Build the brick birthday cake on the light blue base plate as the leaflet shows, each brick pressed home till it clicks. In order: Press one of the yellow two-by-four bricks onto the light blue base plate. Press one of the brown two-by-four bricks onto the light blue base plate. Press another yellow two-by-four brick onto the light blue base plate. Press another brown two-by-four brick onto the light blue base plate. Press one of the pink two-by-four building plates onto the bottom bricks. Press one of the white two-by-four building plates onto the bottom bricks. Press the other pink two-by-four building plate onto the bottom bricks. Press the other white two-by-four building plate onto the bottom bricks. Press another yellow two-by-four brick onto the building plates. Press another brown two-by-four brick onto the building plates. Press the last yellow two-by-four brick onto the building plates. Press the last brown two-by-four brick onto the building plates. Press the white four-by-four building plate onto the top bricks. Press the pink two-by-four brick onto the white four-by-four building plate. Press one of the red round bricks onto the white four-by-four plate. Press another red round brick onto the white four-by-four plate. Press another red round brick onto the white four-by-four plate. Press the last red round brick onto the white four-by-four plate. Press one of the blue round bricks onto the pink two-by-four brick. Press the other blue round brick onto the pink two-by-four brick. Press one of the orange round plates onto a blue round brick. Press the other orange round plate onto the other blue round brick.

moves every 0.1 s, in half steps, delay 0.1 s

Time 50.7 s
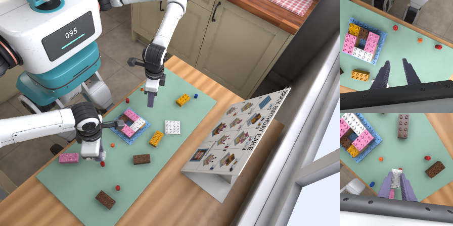C556 R463698333500600500514500401024e399613301 L508701395500600500503500600039e523616468

R519494564502466499500 L549500533500462500500
R521496563502466499500 L550502530500462500500
R522498564500468500500e550490523 L551502527502464499500
R522500564501468502500e553490528 L551502527502464499500
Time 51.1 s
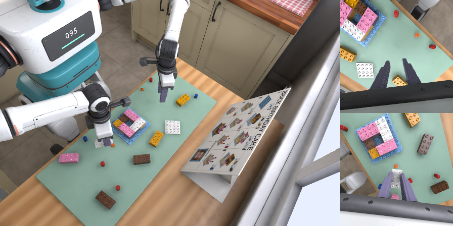C556 R467697345500600500536500407024e407612303 L517701402500600500478500598039e524617475

R521502563501466502500 L552504526500464500500
R521504563502466499500 L556504521500462500500e499500520
R522504564502466499500 L556506514500462500500e499496506
R521508563502466499500 L555506508500464500500e500500500
